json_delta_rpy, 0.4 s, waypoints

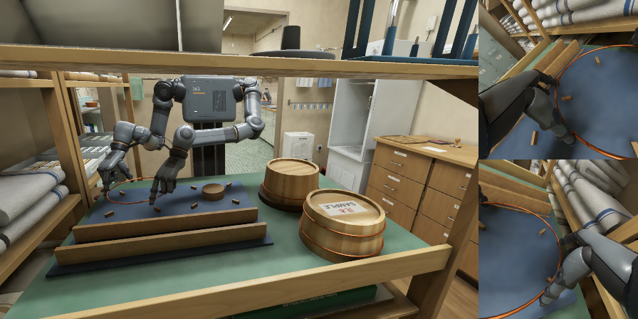R 459 -389 862, 6 11 -99, 81 -59 -1, 72, tips 17 -17 120, 29 106 123, 6 36 72, -12 33 68. L 561 -210 863, -7 -12 -99, -92 40 1, 70, tips 16 15 121, 29 -106 123, 6 -36 72, -12 -33 68. Base. Camera 1291 -102 1227, -93 21 -32, 21 98 1

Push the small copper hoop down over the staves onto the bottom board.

{"right": {"position": {"x": 32.9, "y": 80.2, "z": 38.9}, "rotation": {"roll": 1.3, "pitch": -0.8, "yaw": 1.9}, "grip": 0.72, "thumb": {"thumb_x": 5.6, "thumb_y": 1.0, "thumb_z": 0.9}, "index": {"index_x": 0.0, "index_y": -2.6, "index_z": 0.9}, "middle": {"middle_x": 0.0, "middle_y": -0.1, "middle_z": 0.0}, "ring": {"ring_x": -0.1, "ring_y": -0.1, "ring_z": 0.0}}, "left": {"position": {"x": 21.8, "y": 68.2, "z": 39.2}, "rotation": {"roll": -1.3, "pitch": 0.7, "yaw": 0.7}, "grip": 0.57, "thumb": {"thumb_x": 6.8, "thumb_y": -3.0, "thumb_z": 1.2}, "index": {"index_x": 0.0, "index_y": 3.0, "index_z": 1.0}, "middle": {"middle_x": 0.0, "middle_y": 0.1, "middle_z": 0.0}, "ring": {"ring_x": -0.1, "ring_y": 0.0, "ring_z": 0.1}}}
